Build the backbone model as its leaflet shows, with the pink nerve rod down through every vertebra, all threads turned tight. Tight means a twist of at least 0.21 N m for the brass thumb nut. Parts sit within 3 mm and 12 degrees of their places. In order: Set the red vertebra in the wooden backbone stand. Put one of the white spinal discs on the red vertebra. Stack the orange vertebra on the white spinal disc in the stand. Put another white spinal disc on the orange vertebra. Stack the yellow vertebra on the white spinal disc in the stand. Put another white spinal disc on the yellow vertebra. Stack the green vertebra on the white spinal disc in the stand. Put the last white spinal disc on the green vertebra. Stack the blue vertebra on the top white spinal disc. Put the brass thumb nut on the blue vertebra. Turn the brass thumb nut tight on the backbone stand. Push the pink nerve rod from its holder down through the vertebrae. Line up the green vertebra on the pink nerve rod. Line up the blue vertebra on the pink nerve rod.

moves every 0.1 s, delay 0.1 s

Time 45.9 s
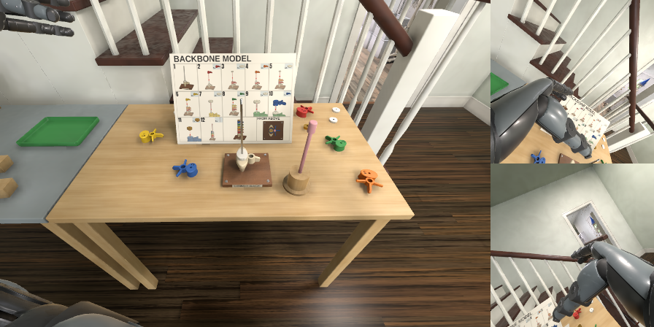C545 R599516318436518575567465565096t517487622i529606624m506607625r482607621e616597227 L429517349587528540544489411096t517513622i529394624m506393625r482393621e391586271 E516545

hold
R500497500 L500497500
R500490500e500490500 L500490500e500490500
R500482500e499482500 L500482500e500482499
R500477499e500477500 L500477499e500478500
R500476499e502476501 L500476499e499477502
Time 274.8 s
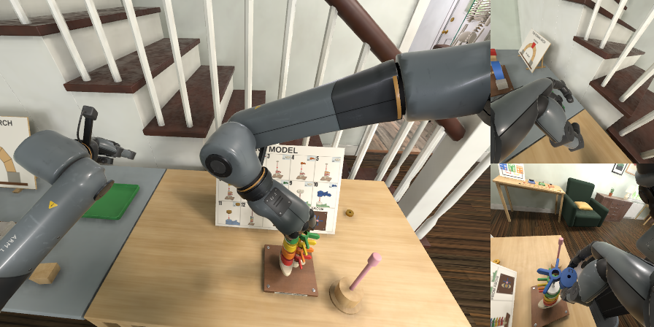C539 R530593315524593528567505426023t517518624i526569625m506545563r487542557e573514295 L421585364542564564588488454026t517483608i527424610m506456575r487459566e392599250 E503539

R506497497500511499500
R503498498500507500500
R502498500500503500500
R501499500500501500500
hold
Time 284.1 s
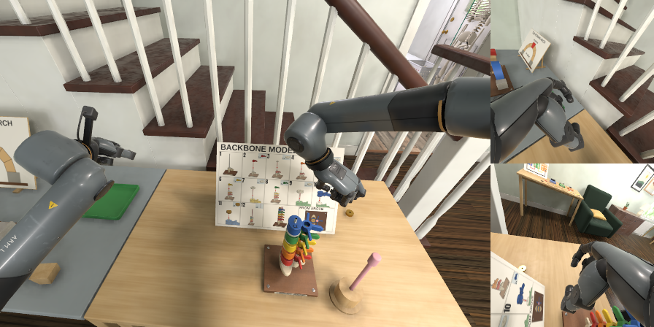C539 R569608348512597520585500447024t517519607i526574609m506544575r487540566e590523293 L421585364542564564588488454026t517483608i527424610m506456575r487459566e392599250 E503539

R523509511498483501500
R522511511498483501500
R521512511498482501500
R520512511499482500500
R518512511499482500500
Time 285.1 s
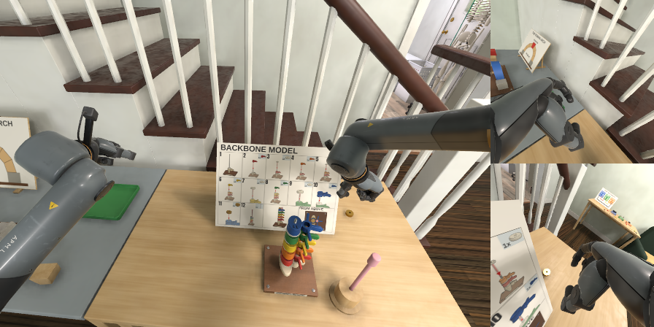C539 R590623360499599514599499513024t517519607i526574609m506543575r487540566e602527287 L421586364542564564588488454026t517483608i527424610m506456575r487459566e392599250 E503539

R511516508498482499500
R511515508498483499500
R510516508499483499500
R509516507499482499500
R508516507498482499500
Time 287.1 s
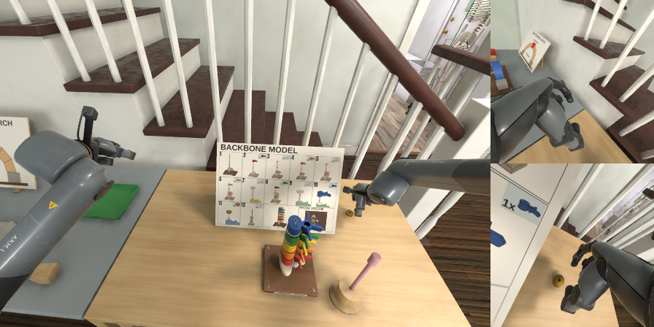C539 R605650373500600500541500591024t517519607i526574609m506543575r487540566e609545285 L421585364542564564588488454026t517483608i527424610m506456575r487459566e392599250 E503539

R499512501
R498519501
R498522501
R498519501500499501500
R499514501
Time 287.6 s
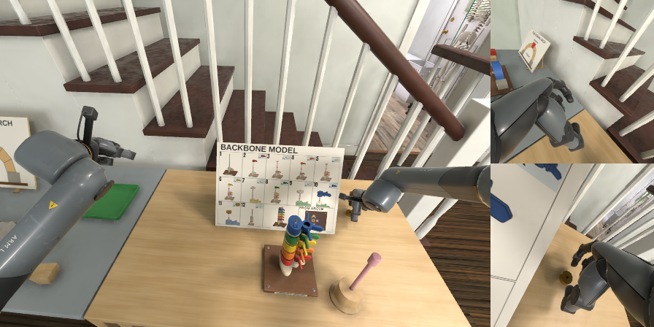C539 R604660373500600500540500592024t517519607i526574609m506543575r487540566e607551288 L421585364542564564588488454026t517483608i527424610m506456575r487459566e392599250 E503539

R499511500500500500500
R500509500
R500505500
hold
hold
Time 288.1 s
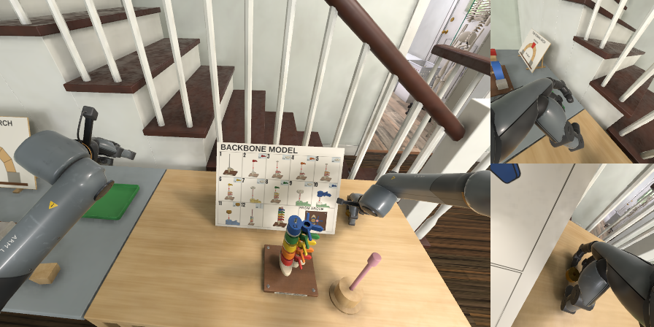C539 R604664373500600500540500592024t517519607i526574609m506543575r487540566e606555289 L421585364542564564588488454026t517483608i527424610m506456575r487459566e392599250 E503539

Rt500503500i500497500
Rt500505500i500495500
hold
Ri500495500
Rt500502500i500495500
Ri500495500
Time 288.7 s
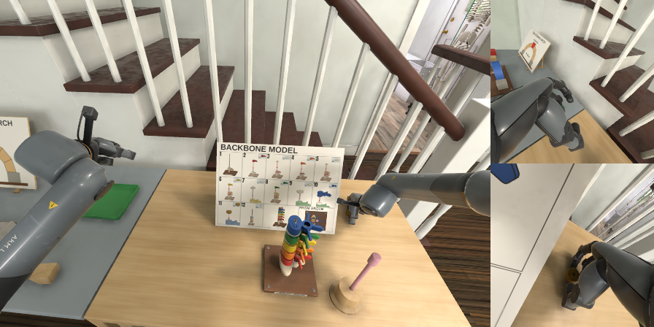C539 R604663373500600500540500592015t517524608i526568609m506543575r487540566e606554289 L421585364542564564588488454026t517483608i527424610m506456575r487459566e392599250 E503539

Rt500502500i500495500
Rt500503500i500500501
Rt500501499i500499499
Rt501504498i500496497m500500498r500501498
Rt501507498i500491496m500500497r500500497
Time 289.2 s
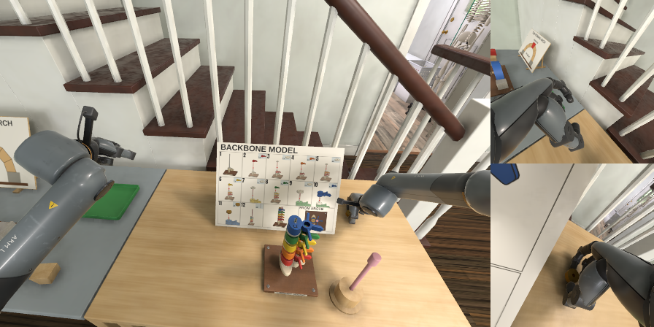C539 R604663374500600500540500592013t517525607i526565609m506543574r487540566e606554289 L421585364542564564588488454026t517483608i527424610m506456575r487459566e392599250 E503539

Rt501507498
Rt500508498i499491497m500500497r500500497
Rt501509497i499491497m500500497r500500497
Rm500500497
Rm500500497r500500497
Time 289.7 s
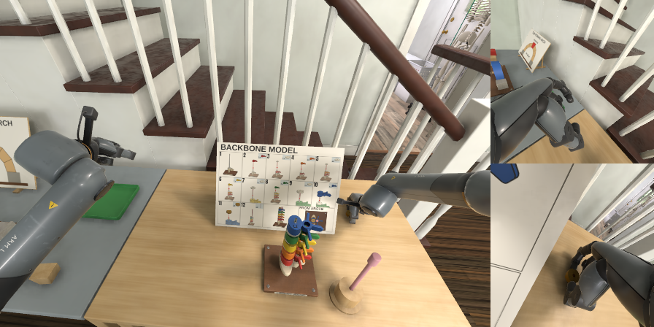C539 R604663374500600500540500592010t516527607i525564609m506544570r487540561e606554289 L421585364542564564588488454026t517483608i527424610m506456575r487459566e392599250 E503539

hold
Rm500500497r500501497
R500495500
R500490500m500500497r500501498
R500484500
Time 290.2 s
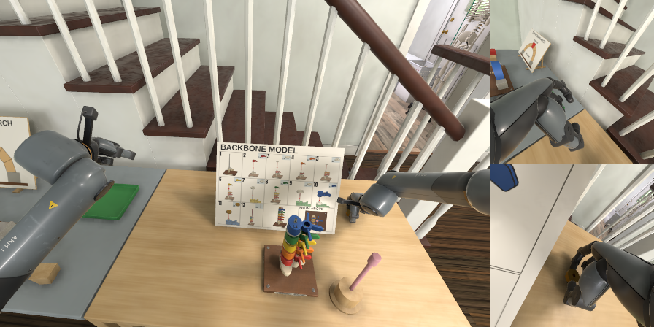C539 R604661373500600500540500592010t516527607i526564609m506544566r487541558e606553288 L421585364542564564588488454026t517483608i527424610m506456575r487459566e392599250 E503539

R500478499
R499471497500499500500i499490495m500501499r500501499
R497466492500497500500
R495462484500494500500e514469480
R492458476500492500500
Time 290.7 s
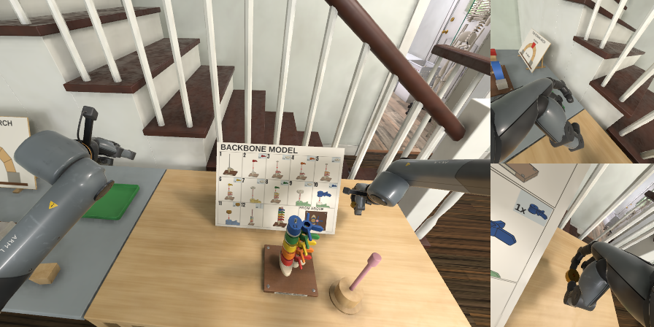C539 R603645370500600501536499593011t516527607i526564609m506544564r486542557e612540281 L421585364542564564588488454026t517483608i527424610m506456575r487459566e392599250 E503539

R489457472500491500500
R486458471499490501500
R480461472499490501500e519487462
R473464474499490500500
R467469476499490500500
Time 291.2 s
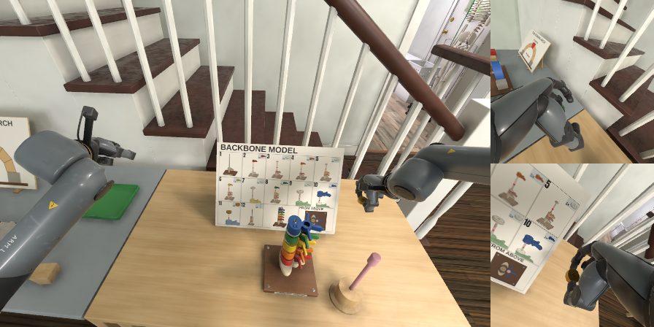C539 R593623355500600501518499598011t516527607i526564609m506545564r486542557e622529262 L421586364542564564588489454026t517483608i527424610m506456575r487459566e392599250 E503539

R461473478499490500500
R457476480499491500500
R455478480499491500500
R455478480499491501500
R456479481499491501500
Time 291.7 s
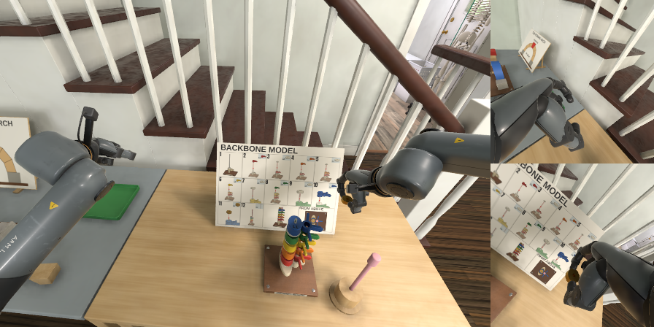C539 R570610343500600500501500600011t516527607i526564609m506545564r486542557e623525256 L421586364542564564588488454026t517483608i527424610m506456575r487459566e392599250 E503539

R455479481500491500500
R455479481500492500500e492488507
R456479481499492500500e490486509
R457479481499491500500e490488510
R461483481500491501500e491490509
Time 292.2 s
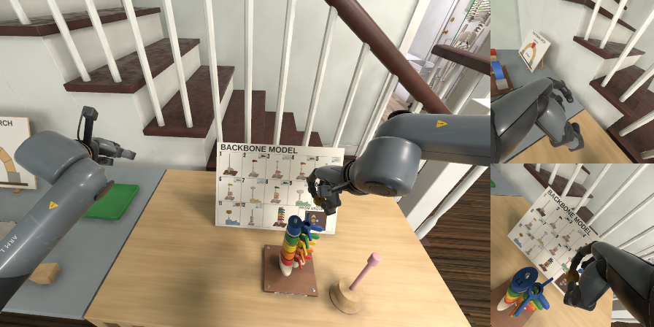C539 R546598332500600500484500599011t516527607i526564609m506545564r486542557e618519260 L422586364542564564588488454026t517483608i527424610m506456575r487459566e392599250 E503539

R469488482500492501500
R483496485499494500500
R494503489500495500500
R499505494500497501500
R500503497t503507498
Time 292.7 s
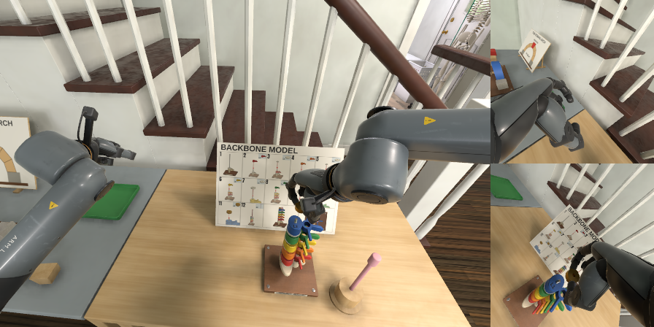C539 R537596325500600500474500596011t516527607i526564609m506545564r486542557e617518261 L421586364542564564588488454026t517483608i527424610m506456575r487459566e392599250 E503539

hold
R500500499
hold
hold
hold
R497502498
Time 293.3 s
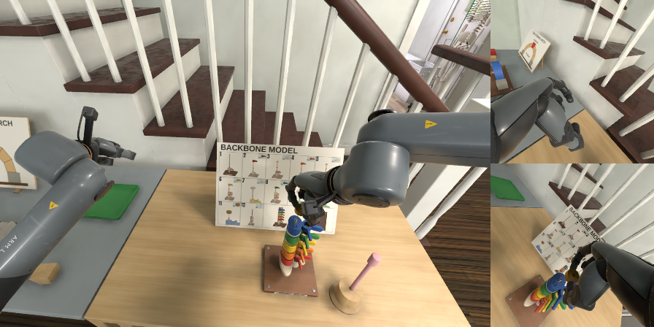C539 R537597325500600500474500596011t518527608i526564609m506545564r486542557e617518261 L421586364542564564588488454026t517483608i527424610m506456575r487459566e392599250 E503539

R494504495
R495505495
R497505497
R499506498
R500507499
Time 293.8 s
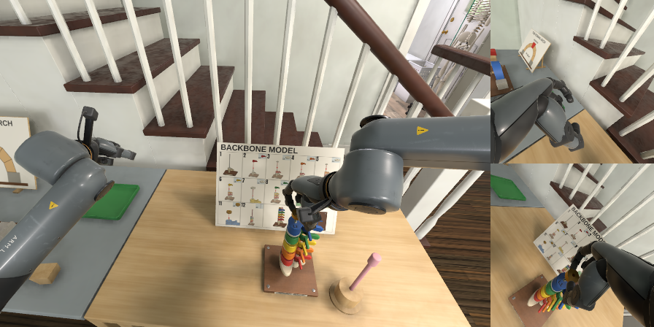C539 R535599323500600500474500596011t518527608i526564609m506545564r486542557e616518263 L421586364542564564588488454026t517483608i527424610m506456575r487459566e392599250 E503539

R500506500
R500506500
R500506500
R500506499
R500503499
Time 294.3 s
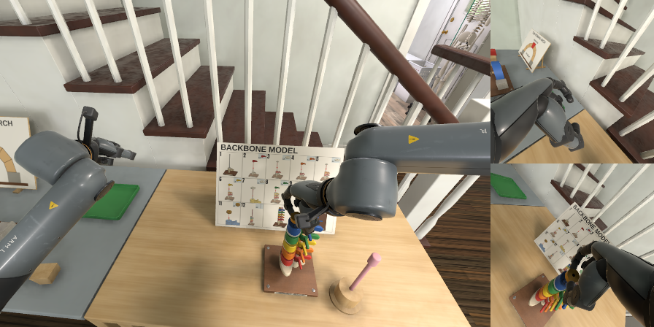C539 R535602323500600500474500596011t518527608i526564609m506545564r486542557e616519265 L421586364542564564588488454026t517483608i527424610m506456575r487459566e392599250 E503539

R500501499
hold
hold
R500500498500507500500t501510496i499488494
R501500498500516500500t502515494i499484492
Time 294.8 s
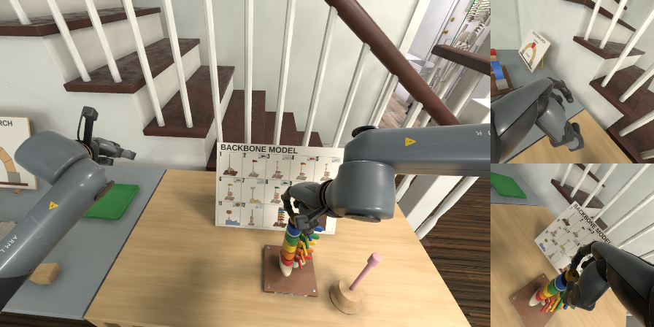C539 R535603323499600500475500597011t518527608i526564609m506545564r486542557e615519266 L421586364542564564588488454026t517483608i527424610m506456575r487459566e392599250 E503539

R501500498499528499500i499483491e481490519
R502500497499538499500t503515494
R502500497500542499500
R502500497500542499500e465493531
R502501497500542499500
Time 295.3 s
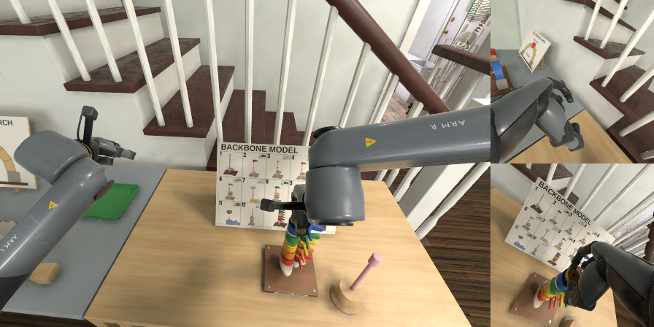C539 R535603322499600500536500593010t516527607i525564609m506545564r486542557e601514279 L422585364542564564588488454026t517483608i527424610m506456575r487459566e392599250 E503539

R502501497500542499500
R502500496499542499500
R501501496499542499500e473507520
R501501497500543499500e476507517
R501501496500542500500
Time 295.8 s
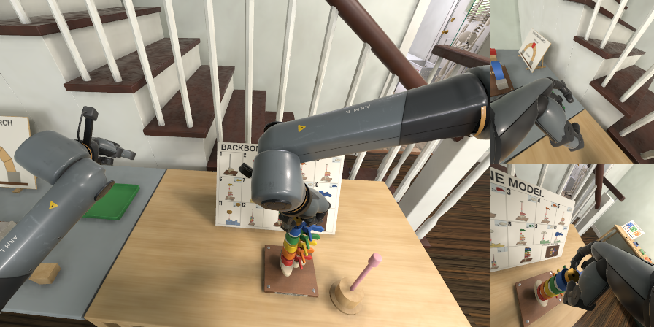C539 R535603321500600500592500539010t517527607i525563608m506545564r486542557e586516291 L422586364542564564588488454026t517483608i527424610m506456575r487459566e392599250 E503539

R501501496499542500500
R501501497499542500500
R501501497499542500500e495511507
R501501496499542500500
R500501497500543500500
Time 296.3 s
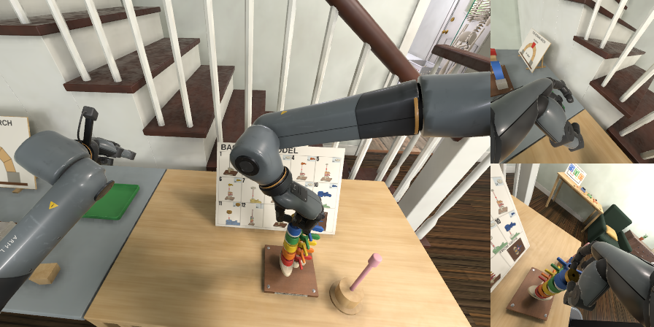C539 R534603321500600500592501461010t517527608i525563608m506545564r486542557e582523296 L422586364542564564588488454026t517483608i527424610m506456575r487459566e392599250 E503539

R500501497500543500500
R500501497499542500500
R500501497499542500500
R500501497500542500500e517506495
R500501498500542500500
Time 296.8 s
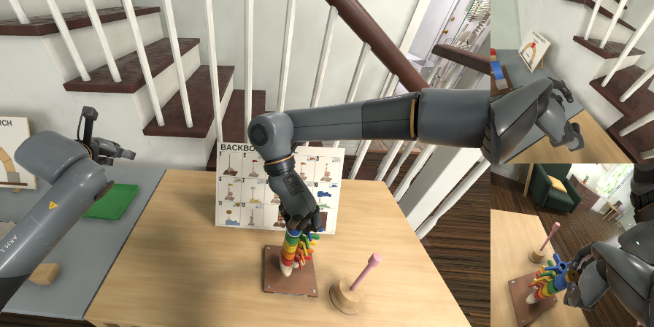C540 R533603321500600500536500407010t516527608i525562608m506545564r486542557e587529296 L422586364542564564588488454026t517483608i527424610m506456575r487459566e392599250 E503539

R499500498500543500500
R499500498500542501500
R500501498500542501500
R500500499500543501500e526498481
R499500499500542501500
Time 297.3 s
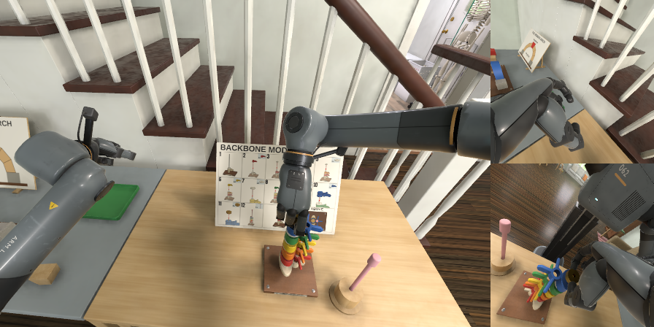C539 R532603322500600500458501409010t515527608i525562608m506545564r486542557e600530289 L421586364542564564588488454026t517483608i527424610m506456575r487459566e392599250 E503539

R500500499500542501500t506516493i499485492
R500500500500542501500
R500500500500542500500
R501500500500542500500
R501500500500543501500
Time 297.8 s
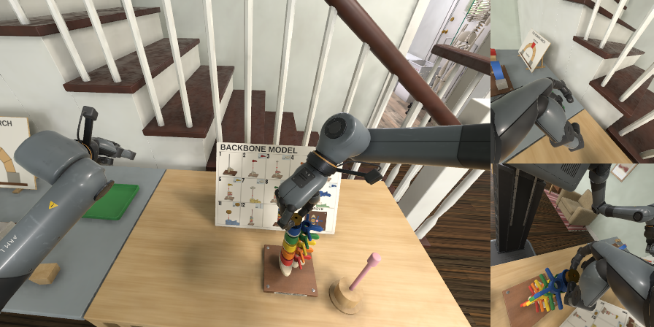C539 R533603323501600500406501467010t516527608i525563608m506545564r486542557e613528275 L421586364542564564588488454026t517483608i527424610m506456575r487459566e392599250 E503539

R501499500501542501500e514488471
R502499500501540501500
R501499500501532501500
R501499500500522501500
R501499500500511500500
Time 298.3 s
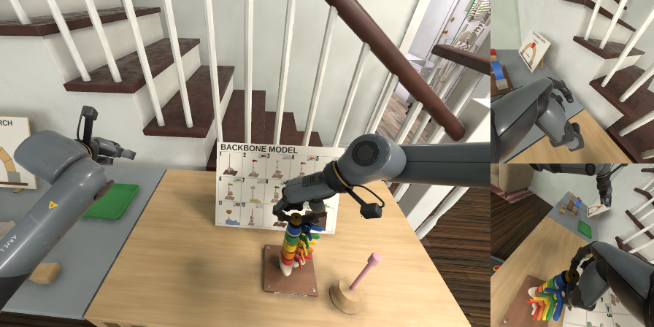C539 R533603323500600500406500535010t516527607i525563609m506545564r486542557e618521264 L421585364542564564588488454026t517483608i527424610m506456575r487459566e392599250 E503539

R500499500501504500500
R500499500
hold
Rt503512496i499488494
R501499499500502500500t501504499i500495498
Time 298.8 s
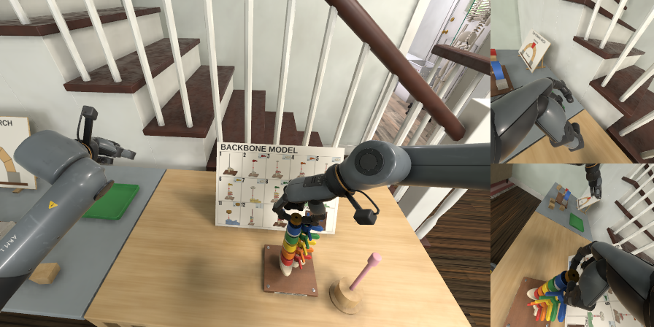C539 R533603323499600500409499542010t517527607i525563609m506545564r486542557e617521263 L421585364542564564588488454026t517483608i527424610m506456575r487459566e392599250 E503539

R502499499t500499500i500501500
R502499499500495500500t500498500e504508500
R501500500500484500500t500497500i500501499e504514506
R501501500500470499500t500497500i500501499
R499501500500458499500t500497500i500502499
